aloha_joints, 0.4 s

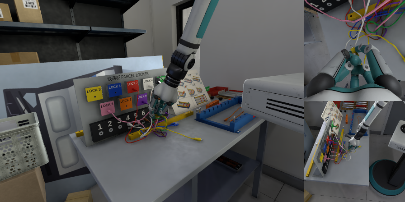R joints -35 30 124 -88 -11 -100, 472 346 151, 26 40 -88, -64 -61 -46, 25, tips 0 16 122, 13 -1 146, -15 -21 75, 12 -15 97, -11 0 145. Torso joints 765. Base. Camera -130 504 386, 94 -23 -27, -26 -96 -7
[-0.612, 0.523, 2.159, -1.535, -0.184, -1.739, 0.16, 0.000, 0.016, 0.122, 0.013, -0.001, 0.146, -0.015, -0.021, 0.075, 0.012, -0.015, 0.097, -0.011, 0.000, 0.145, 0.765, 0.000, 0.000, 0.000]

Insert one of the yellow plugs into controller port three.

[-0.571, 0.671, 1.987, -1.682, -0.466, -2.064, 0.20, 0.000, 0.028, 0.101, -0.004, 0.001, 0.136, -0.013, -0.018, 0.090, 0.012, -0.017, 0.093, 0.005, 0.002, 0.135, 0.765, 0.000, 0.000, 0.000]
